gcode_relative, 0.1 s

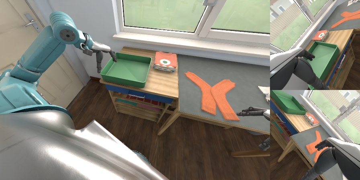R 479 -268 935, 0 0 -100, 88 48 0, 96, tips 15 -12 123, 21 106 124, 4 106 125. L 408 393 991, 0 -1 -100, -100 2 0, 96, tips 15 12 123, 21 -106 124, 4 -106 125. Base. Head 34 52. Camera 156 42 1291, 51 35 -79, 56 -83 0

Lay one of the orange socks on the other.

T2 G91 G1 X4.7 Y-6.6 Z-3.5 A-0.5 B-0.1 C-1.6 S96.0
